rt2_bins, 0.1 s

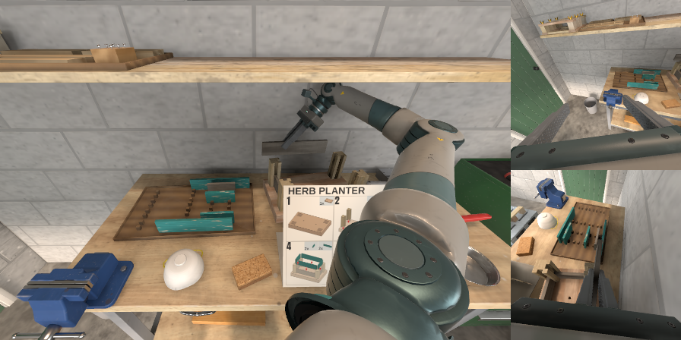R 488 -679 1119, 42 46 -78, 74 -68 -1, 11. L 332 327 1397, 76 -34 -55, -42 -91 -2, 128. Base. Head -49 35. Camera 110 -67 1488, 54 -61 -57, -75 -66 0

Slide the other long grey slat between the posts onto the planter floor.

0 119 119 127 128 128 131 255 128 128 128 128 128 128 0 128 128 128 128 128
